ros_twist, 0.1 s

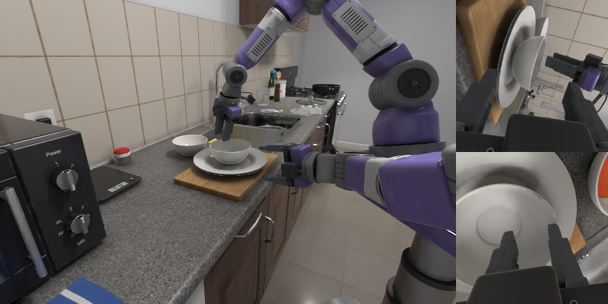R 406 -501 1053, 12 -28 -95, 39 -87 30, 36. L 347 -241 1045, 41 -88 -24, 10 -22 97, 75. Camera 609 294 1310, -25 -89 -37, -96 28 -1

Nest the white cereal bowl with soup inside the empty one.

right_twist: {linear: {x: 0.141, y: -0.138, z: 0.000}, angular: {x: -0.02, y: 0.01, z: -0.67}}
right_gripper: {position: 0.036}
left_twist: {linear: {x: 0.000, y: 0.000, z: 0.000}, angular: {x: 0.00, y: 0.00, z: 0.00}}
left_gripper: {position: 0.075}
